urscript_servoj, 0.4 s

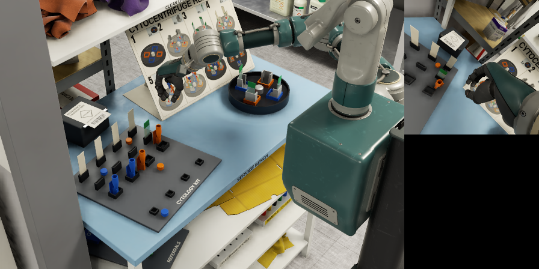R joints 85 42 -93 94 56 -54 51, 646 -99 126, 5 3 -100, 97 22 6, 12, tips 15 33 124, 24 60 125, 7 61 126, -10 40 66, -21 39 60. Torso joints 693. Base. Camera -343 834 1113, 52 -56 -64, -74 -68 0
servoj([1.4860, 0.7381, -1.6211, 1.6441, 0.9843, -0.9452, 0.8875])
rq_move(222)
set_thumb([0.015, 0.033, 0.124])
set_index([0.024, 0.060, 0.125])
set_middle([0.007, 0.061, 0.126])
set_ring([-0.010, 0.040, 0.066])
set_little([-0.021, 0.039, 0.060])
set_torso([0.693])
set_base([0.000, 0.000, 0.0000])

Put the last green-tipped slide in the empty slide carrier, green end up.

servoj([1.4661, 0.5276, -1.6209, 1.5623, 0.8974, -1.0347, 1.0448])
rq_move(221)
set_torso([0.691])
set_base([0.000, 0.000, 0.0001])
